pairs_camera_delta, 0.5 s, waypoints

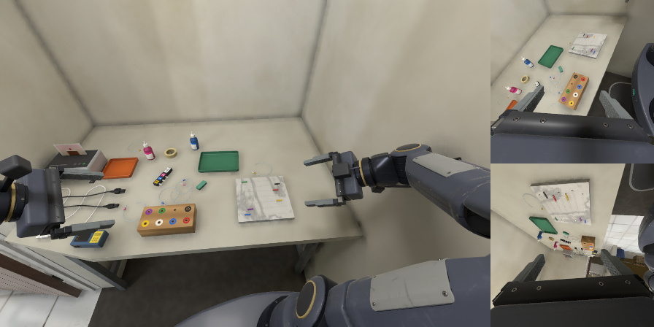R 178 52 547, -75 22 62, -10 89 -44, 110. L -315 78 433, 50 12 86, 46 80 -38, 110. Camera 640, 0 -71 -70

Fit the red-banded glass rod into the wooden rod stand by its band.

R: position x=-28 y=-23 z=+105 rotation rx=-10.5 ry=+1.5 rz=-6.5 grip=-83 | L: position x=+0 y=+0 z=+0
